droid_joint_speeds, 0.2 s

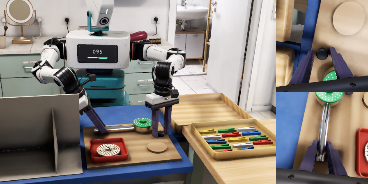R joints 83 0 -55 37 -93 91 -65, 595 50 35, -9 52 -85, 99 17 0, 25. L joints 96 28 -88 49 -90 97 52, 616 282 27, 0 0 -100, 52 -86 0, 44. Torso joints 195. Base. Camera 1777 137 634, -93 4 -35, 4 100 2

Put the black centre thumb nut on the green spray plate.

[0.00, 0.00, 0.00, 0.00, 0.00, 0.00, 0.00, 1.00, 0.00, 0.00, 0.00, 0.00, 0.00, 0.00, 0.00, 0.97, 0.000, 0.000, 0.000, 0.00]
